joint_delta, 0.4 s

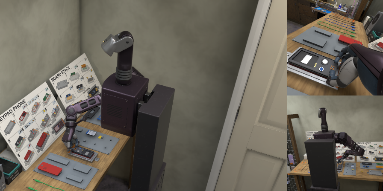R joints 33 38 -65 87 94 -64 -50, 330 -73 880, -42 4 -91, 8 100 1, 12, tips 15 21 91, 16 54 92, 6 37 59, -8 35 52, -18 34 47. Torso joints 829. Base. Camera -373 1086 2077, 25 -81 -53, -93 -34 9

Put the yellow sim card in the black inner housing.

R456616529599501531439508t499496500i498508499m499500503r500500503l501499503
